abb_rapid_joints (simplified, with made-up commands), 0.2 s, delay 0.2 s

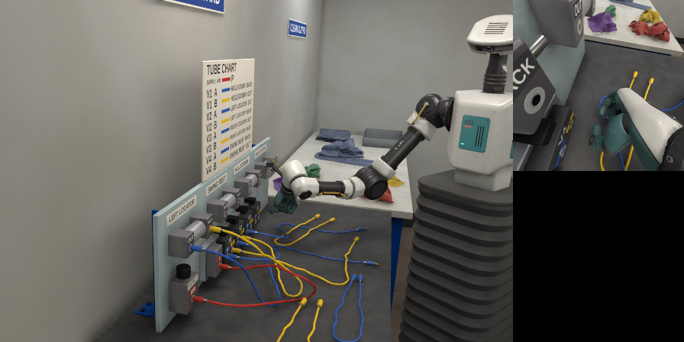R joints 26 21 73 -15 -108 151, 443 -515 916, 36 -31 -88, -88 -43 -21, 10, tips 18 29 107, 18 65 107, 7 43 74, -10 41 66, -22 39 59. Torso joints 425. Base. Camera 1463 686 1510, -59 -76 -26, -80 61 3
MoveAbsJ [25.9,20.6,72.6,-15.2,-108.4,150.8], v10, fine, tool0;
g_MoveTo 9.8;
Set_thumb [17.7,29.2,106.5];
Set_index [17.9,64.5,107.4];
Set_middle [6.6,43.4,73.8];
Set_ring [-9.9,40.5,65.8];
Set_little [-21.6,38.9,59.4];
Set_torso [424.7];
Set_base [0.0,0.0,0.0];

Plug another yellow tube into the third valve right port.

MoveAbsJ [26.0,20.4,72.6,-15.4,-108.5,150.7], v50, fine, tool0;
g_MoveTo 10.1;
Set_thumb [17.6,28.4,106.6];
Set_index [17.9,64.4,107.4];
Set_middle [6.6,42.9,73.5];
Set_ring [-10.0,39.9,66.1];
Set_little [-21.2,38.8,58.6];
Set_base [49.4,52.4,-6.9];
